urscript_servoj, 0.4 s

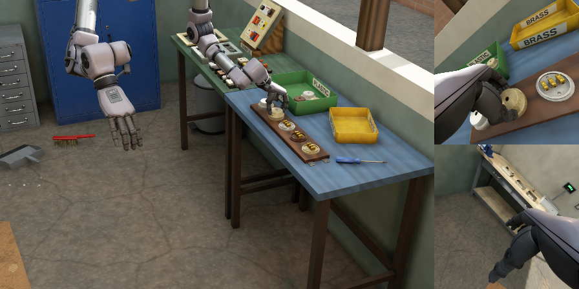R joints 25 25 93 25 -81 1, 592 -425 1087, 0 0 -100, 100 0 0, 96, tips 15 -12 123, 26 105 124, 5 106 125, -16 106 122, -40 102 103. L joints -13 2 86 -37 -72 96, 315 385 809, 1 -1 -100, -11 -99 1, 43, tips 15 -16 124, 23 -75 125, 5 -75 125, -12 -42 56, -28 -40 52. Torso joints 607. Base. Camera 1799 -988 1820, -70 51 -50, 59 81 0
servoj([0.4406, 0.4414, 1.6182, 0.4361, -1.4073, 0.0198]) # right
rq_move(0) # right
set_thumb([0.015, -0.012, 0.123]) # right
set_index([0.026, 0.105, 0.124]) # right
set_middle([0.005, 0.106, 0.125]) # right
set_ring([-0.016, 0.106, 0.122]) # right
set_little([-0.040, 0.102, 0.103]) # right
servoj([-0.2330, 0.0304, 1.5028, -0.6414, -1.2615, 1.6746]) # left
rq_move(140) # left
set_thumb([0.015, -0.016, 0.124]) # left
set_index([0.023, -0.075, 0.125]) # left
set_middle([0.005, -0.075, 0.125]) # left
set_ring([-0.012, -0.042, 0.056]) # left
set_little([-0.028, -0.040, 0.052]) # left
set_torso([0.607])
set_base([0.000, 0.000, 0.0000])

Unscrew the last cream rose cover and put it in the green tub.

servoj([0.4410, 0.4419, 1.6184, 0.4375, -1.4090, 0.0201]) # right
servoj([0.0379, 0.0492, 1.2671, -0.3904, -1.7755, 2.3843]) # left
rq_move(180) # left
set_thumb([0.019, -0.051, 0.114]) # left
set_index([0.022, -0.058, 0.121]) # left
set_middle([0.005, -0.058, 0.120]) # left
set_ring([-0.011, -0.041, 0.057]) # left
set_little([-0.027, -0.039, 0.052]) # left
